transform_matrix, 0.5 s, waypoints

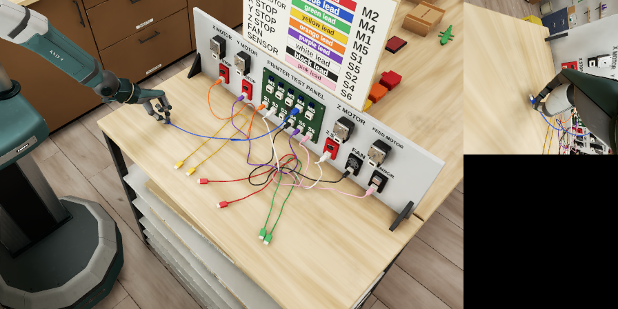R 318 500 23, 51 8 -86, -14 99 1, 0, tips 14 41 123, 16 56 125, 7 44 65. Base. Camera 1142 22 1009, -45 42 -78, 69 72 -1
matrix: -0.848 -0.142 0.510 0.318 -0.119 0.990 0.078 0.500 -0.516 0.006 -0.856 0.023; gripper: 0.000; thumb: 0.014 0.041 0.123; index: 0.016 0.056 0.125; middle: 0.007 0.044 0.065
base: 0.000 0.000 0.000

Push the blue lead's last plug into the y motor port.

matrix: -0.851 -0.135 0.507 0.320 -0.120 0.991 0.062 0.493 -0.511 -0.008 -0.859 0.013; gripper: 0.001; thumb: 0.015 0.037 0.124; index: 0.016 0.055 0.125; middle: 0.007 0.044 0.070
